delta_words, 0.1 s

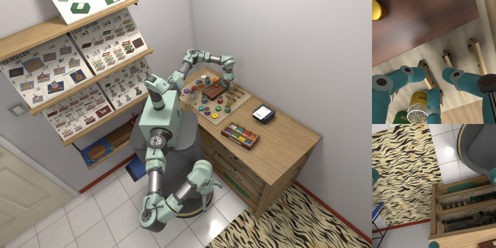R -47 1045 414, 0 100 0, 13 0 99, 142, tips 0 -82 147, 71 41 147, -71 41 147. L 186 1202 1378, 0 100 0, 69 0 72, 25, tips 0 21 146, 18 -10 146, -18 -10 147. Base. Camera 1306, -11 76 64, 99 14 0

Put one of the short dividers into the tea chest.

R right 1 away 1 L right 1 down 1 away 1 tipaway 0 open 1i501501500m500500500 B487536464
